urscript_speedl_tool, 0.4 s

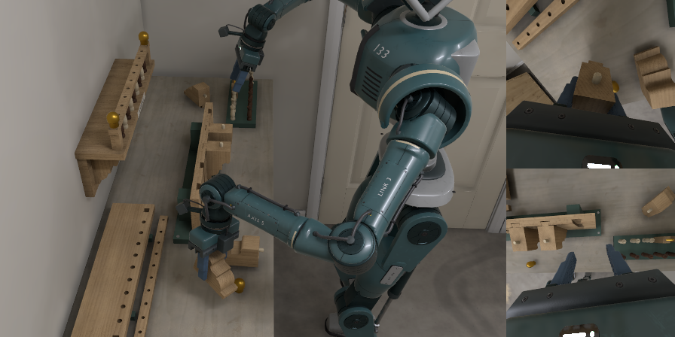R -36 870 1430, -34 94 -5, -14 0 99, 56. L -76 992 827, -8 98 -16, 67 18 72, 44. Base. Camera 1094, 1 64 77, 100 -2 0

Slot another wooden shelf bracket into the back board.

speedl(in_tool([0.000, 0.000, 0.000, 0.00, 0.00, 0.00]), a=5) # right
rq_move(124) # right
speedl(in_tool([0.081, 0.083, -0.083, 0.17, 0.36, -0.43]), a=5) # left
rq_move(175) # left
set_base([0.000, 0.000, 0.000])
